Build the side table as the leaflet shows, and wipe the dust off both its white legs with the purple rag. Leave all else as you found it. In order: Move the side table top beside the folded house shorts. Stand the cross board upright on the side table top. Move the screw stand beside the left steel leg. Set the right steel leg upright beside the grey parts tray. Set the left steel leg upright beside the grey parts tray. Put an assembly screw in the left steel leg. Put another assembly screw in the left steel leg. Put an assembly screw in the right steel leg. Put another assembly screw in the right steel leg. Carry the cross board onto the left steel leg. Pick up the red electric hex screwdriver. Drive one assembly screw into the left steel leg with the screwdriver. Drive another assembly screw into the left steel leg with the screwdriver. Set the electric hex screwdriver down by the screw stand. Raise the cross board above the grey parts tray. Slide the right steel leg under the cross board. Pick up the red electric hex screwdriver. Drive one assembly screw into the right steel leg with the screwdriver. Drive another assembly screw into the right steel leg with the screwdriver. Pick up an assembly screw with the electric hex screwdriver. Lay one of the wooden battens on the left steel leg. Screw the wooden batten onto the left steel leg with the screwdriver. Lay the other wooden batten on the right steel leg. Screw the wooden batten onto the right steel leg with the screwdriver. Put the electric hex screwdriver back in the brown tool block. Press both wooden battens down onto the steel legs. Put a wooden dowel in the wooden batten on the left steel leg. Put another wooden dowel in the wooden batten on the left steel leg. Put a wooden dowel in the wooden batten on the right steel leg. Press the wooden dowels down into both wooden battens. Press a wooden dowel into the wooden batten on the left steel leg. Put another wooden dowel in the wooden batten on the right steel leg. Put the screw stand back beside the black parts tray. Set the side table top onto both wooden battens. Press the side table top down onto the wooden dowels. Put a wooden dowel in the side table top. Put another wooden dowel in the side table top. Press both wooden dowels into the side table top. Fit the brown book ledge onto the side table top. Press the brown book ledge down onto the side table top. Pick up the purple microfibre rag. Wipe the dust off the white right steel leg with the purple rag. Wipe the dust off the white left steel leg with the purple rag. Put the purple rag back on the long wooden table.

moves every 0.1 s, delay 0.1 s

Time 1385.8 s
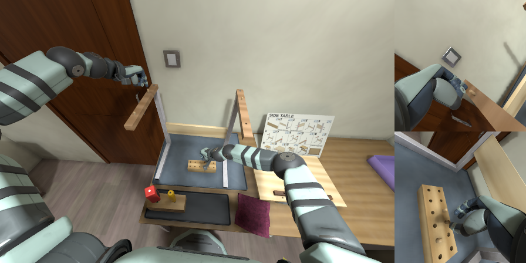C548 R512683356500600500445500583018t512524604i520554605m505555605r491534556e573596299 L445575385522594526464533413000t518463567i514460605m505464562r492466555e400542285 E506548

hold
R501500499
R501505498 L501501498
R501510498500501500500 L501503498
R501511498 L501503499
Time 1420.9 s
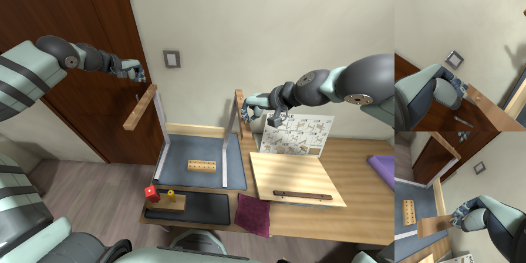C548 R544578335499599511445491583002t513532604i520546605m506546605r492534554e608537264 L445569384521594526464533413000t518463567i514460605m505464562r492466555e401540284 E506548

R501501499t500503499i499498500m500498499
R500502499t500506498i499497499m499497498r500500498
Rt500507498i499496499m499496498
R500501498m500497499r500500498e500504504
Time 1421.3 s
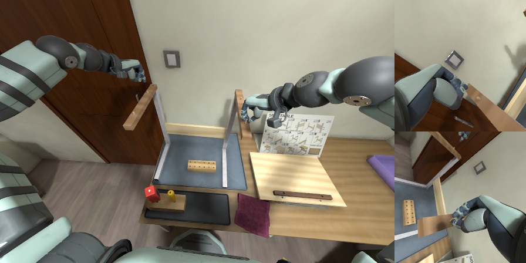C548 R544578335499599511445490583000t513533604i520546605m505545604r492534553e608537264 L445569384521594526464533413000t518463567i514460605m505464562r492466555e401540284 E506548

R501501498r500500498
Ri500497499r500500498
Rr500500498
Rt500504498i499498499m500499499r500501498
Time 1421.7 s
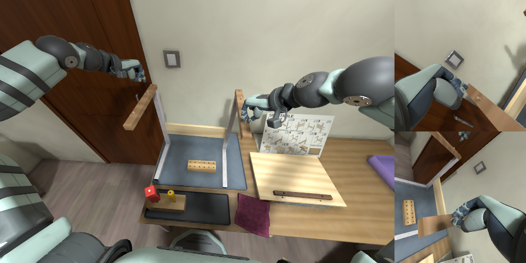C548 R544579335499599511445490583000t513534604i520546605m505544604r492534551e608538265 L445569384521594526464533413000t518463567i514460605m505464562r492466555e401540284 E506548

Rt500503499m500499500
Rt500502500i499499500
Rt500505499i499497499
Rt501507498i499496499m499497499
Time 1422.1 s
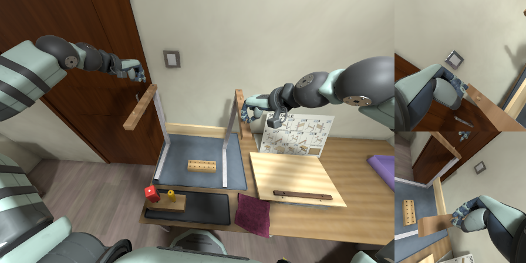C548 R544579335499599511445491583000t513533604i520546605m506545605r492535549e609538265 L445569384522594526464533413000t518463567i514460605m505464562r492466555e401540284 E506548

Rt501505498m500498499
Rt500503499i500498499
Rt500501500i500499500m501500500
Rt500499500i500501500m500501500
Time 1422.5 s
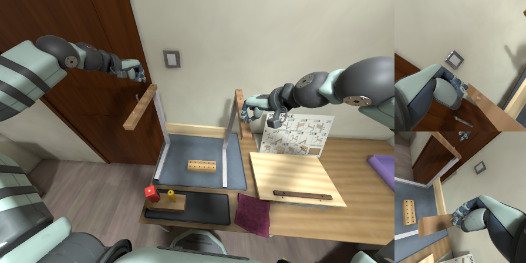C548 R544579335499599511445491583000t513533604i520546605m506544605r492535549e608538265 L445569384521594526464533413000t518463567i514460605m505464562r492466555e401540284 E506548

R500499498
Rt500499500i500501500m500502500
Rt500499500i500501500
Rt500497500i499503499m500504500
Rt500493500i500507499m500510500r500499502
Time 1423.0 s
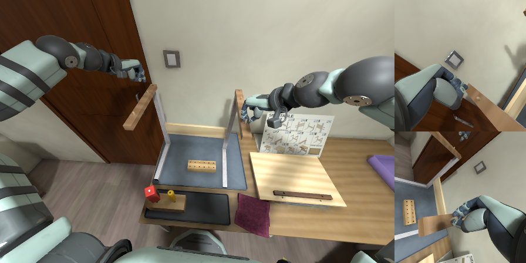C548 R544579335499599511445491583003t513532604i520548606m505546604r492535549e608538264 L445569384521594526464533413000t518463567i514460605m505464562r492466555e401540284 E506548

Rt500493500i500508499m500511500r500499504
Ri500505501m500507501r500499505
Ri500501501m500501501
Rr500500502
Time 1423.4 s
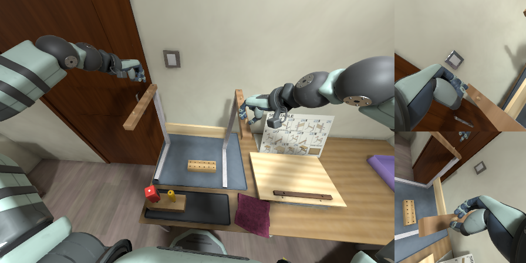C548 R544578335499599511445491583019t513525604i520556605m505557605r492534554e608538265 L445569384522594526464533413000t518463567i514460605m505464562r492466555e401540284 E506548

Rm500498500
Rr500500501
R500499499
R500497499
R501493499
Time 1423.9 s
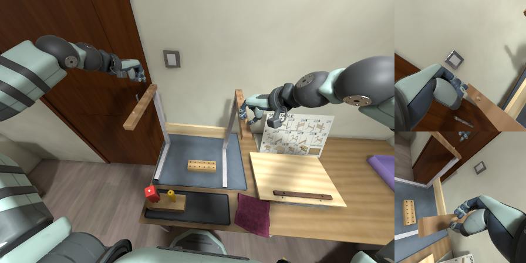C548 R544578335499599511445491583018t513525604i520555605m505555605r492534555e608538265 L445569384521594526464533413000t518463567i514460605m505464562r492466555e401540284 E506548

R501489498501500501500
R501488498502500503500
R501489498503500506500
R502492499504500509500
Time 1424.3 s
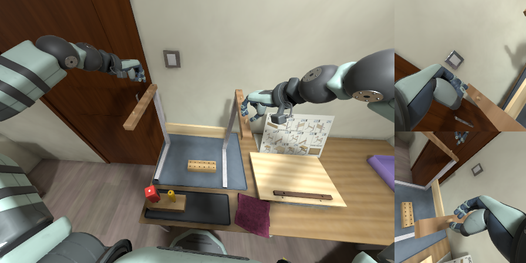C548 R544574335496599513446487583018t513525604i520555605m505555605r492534555e609537263 L445569384522594526464533413000t518463567i514460605m505464562r492466555e401540284 E506548

R503494499505500511500
R503496499506500512500
R502497498506500511500
R501497498504500508500
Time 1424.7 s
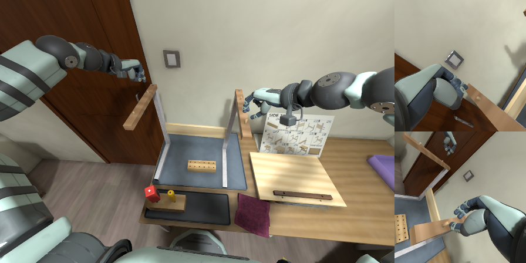C548 R544572335479595521450471581018t513525604i520555605m505555605r492534555e616545258 L445569384521594526464533413000t518463567i514460605m505464562r492466555e401540284 E506548

R500498499502500504500
R499499499501500502500
hold
hold
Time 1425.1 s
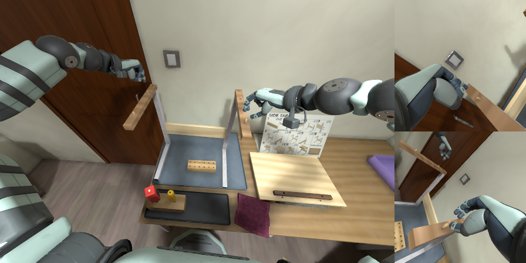C548 R544571335474594523451467581018t513525604i520555605m505555605r492534555e617547257 L445569384521594526464533413000t518463567i514460605m505464562r492466555e401540284 E506548

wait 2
Rt512503500i501511501m500504502r500500501
Rt533519493i502530498m500524504r500499513
Rt541535481i502548489m499551497r497521540
Rt529546468i501551477m498560484r494564539
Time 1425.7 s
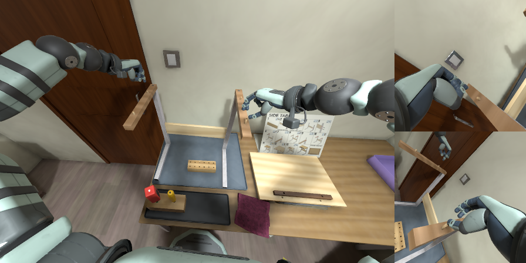C548 R544571335475594523451467581023t527529604i521567606m506562608r492533559e617547257 L445569384521594526464533413000t518463567i514460605m505464562r492466555e401540284 E506548

Rt502548463i500533481m498548476r494582514
Rt492531474i500514489r497564489
Rt494512489i500505495m500506495
Rt500498502i497494506m500493507r500510492
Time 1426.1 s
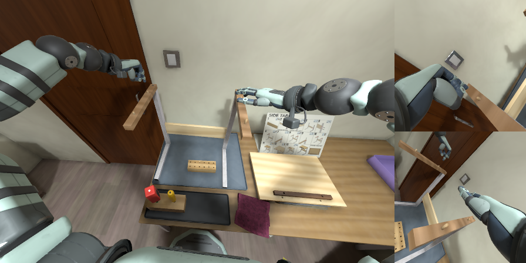C548 R544571335475594523451467581024t551585563i522617586m504627587r486614589e617547257 L445569384521594526464533413000t518463567i514460605m505464562r492466555e401540284 E506548

Rt498487509i492469520m499464518r500486509
Rt489476512i493441522m500426504r503440512
Rt478467506i495438513m501423472r506419484
Rt472465496i499454501m502451458r505438460
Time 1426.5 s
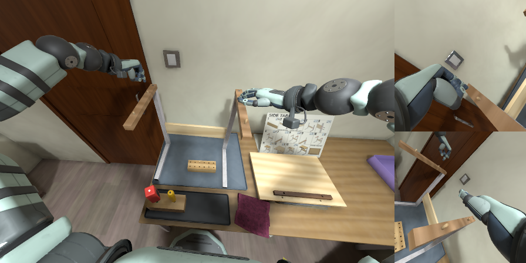C548 R544571335475594523451467581000t544568574i514575607m503568603r487577601e617547257 L445569384521594526464533413000t518463567i514460605m505464562r492466555e401540284 E506548

Rt479476496m501484468r503475460
Rt488487495
Rt495495497i501496499r500500493
R500500498i501496499
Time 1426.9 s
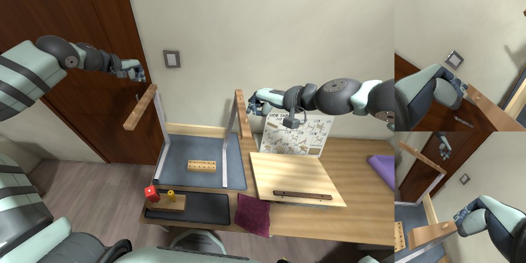C548 R544571335475594523451467581000t519539569i514543605m505537563r491534557e617547257 L445569384521594526464533413000t518463567i514460605m505464562r492466555e401540284 E506548

R500503498t499498499i500499500
R500507499i500499500
R501508499
R500507499
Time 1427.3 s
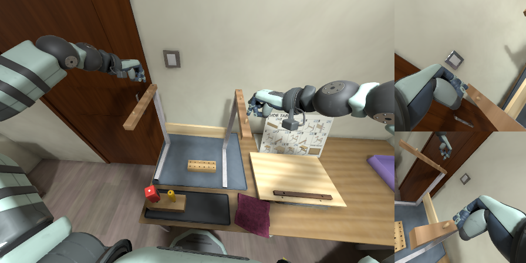C548 R544573335475594523451467581000t518537568i514541605m505537563r491534556e618548257 L445569384521594526464533413000t518463567i514460605m505464562r492466555e401540284 E506548

R500504498
hold
hold
hold
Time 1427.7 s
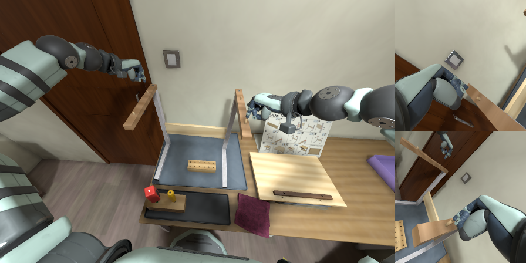C548 R544575335475594523451467581000t518537568i515540605m505537563r491534556e618548257 L445569384521594526464533413000t518463567i514460605m505464562r492466555e401540284 E506548

R500500499
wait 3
R500501499
R501502499
R501502499
R500502499
